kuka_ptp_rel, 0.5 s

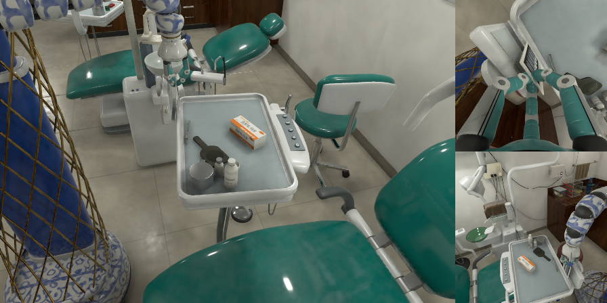R joints -73 31 -16 2 2 -33 86, 22 626 144, -1 -1 -100, 95 32 -1, 0, tips 0 -4 146, 9 6 146, -6 5 146. Torso joints 761. Camera 1016 513 717, -71 22 -67, 28 96 2

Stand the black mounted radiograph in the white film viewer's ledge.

PTP_REL {A1 -0.22, A2 0.58, A3 0.10, A4 -0.87, A5 0.83, A6 0.56, A7 0.01}
GRIP(1.6)
SET_torso({t1 -1.4})
